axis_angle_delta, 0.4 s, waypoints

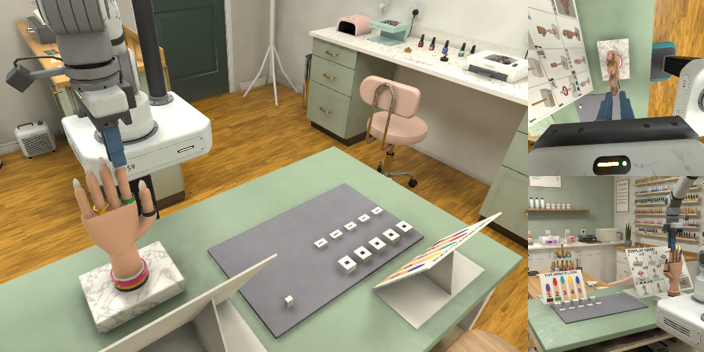R 442 -115 1168, 0 0 -100, -100 1 0, 12. Base. Camera 975 -214 1478, -66 48 -58, 59 81 0

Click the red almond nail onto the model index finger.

position: -1.4 -0.4 4.1; rotation: -0.85 -0.53 0.07 0.5; gripper: 4.0
base: 0.0 0.0 0.0
